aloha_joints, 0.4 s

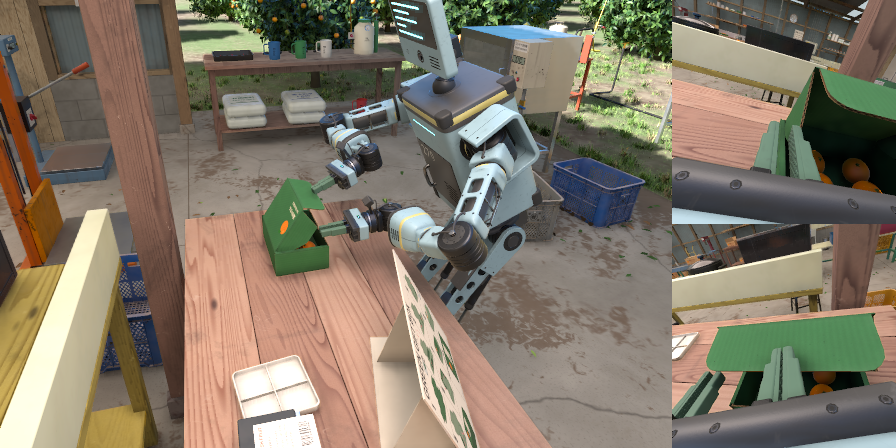R joints 100 16 -93 119 3 -89 88, 525 38 211, 91 23 -33, 24 -97 1, 1. L joints 78 48 -91 125 -34 -80 99, 534 183 142, 100 0 -9, 0 -100 3, 13. Torso joints 420. Base. Camera 811 1361 835, -22 -85 -48, -97 25 0
[1.361, 0.830, -1.593, 2.185, -0.588, -1.398, 1.734, 0.12, 1.743, 0.279, -1.622, 2.070, 0.055, -1.558, 1.541, 0.01, 0.420, 0.000, 0.000, 0.000]

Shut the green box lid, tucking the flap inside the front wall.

[1.578, 0.954, -1.503, 2.211, -0.012, -1.153, 1.608, 0.09, 1.746, 0.278, -1.619, 2.070, 0.058, -1.560, 1.539, 0.05, 0.419, 0.000, 0.000, 0.000]
